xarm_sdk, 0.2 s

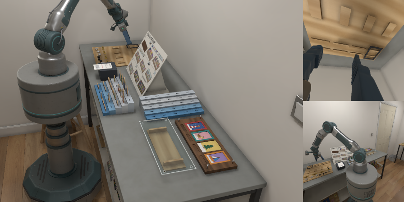R 498 522 137, 37 19 -91, -10 98 17, 77. Base. Camera 334 -1724 974, 13 84 -52, 99 -14 3
arm.set_servo_cartesian([497.5, 521.7, 136.6, 169.6, 22.8, -178.1])
arm.set_gripper_position(724)
base.move(0.0, 0.0, 0.0)

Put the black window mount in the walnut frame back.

arm.set_servo_cartesian([503.6, 588.3, 121.2, 168.4, 26.0, -179.0])
base.move(0.0, 0.1, 0.0)
